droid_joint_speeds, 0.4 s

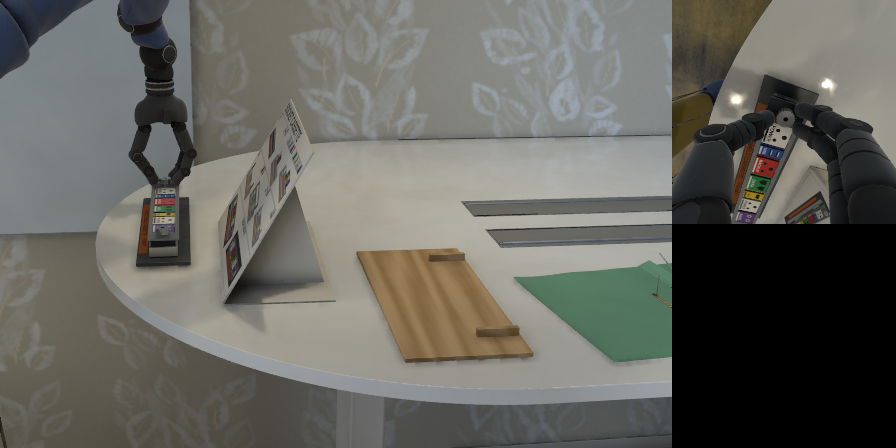R joints 121 -19 -120 93 -48 27 -154, 588 353 1126, 1 0 -100, 100 -2 1, 25, tips 0 -24 177, 15 23 178, -15 23 178. Torso joints 852. Base. Camera 26 -1664 1728, 41 85 -32, 90 -43 2

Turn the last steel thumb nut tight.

[-0.04, 0.01, 0.04, -0.02, -0.08, -0.02, 0.29, 0.97, 0.000, 0.028, -0.011, 0.000, -0.023, -0.010, 0.000, -0.021, -0.009, 0.000, 0.000, 0.000, 0.000]
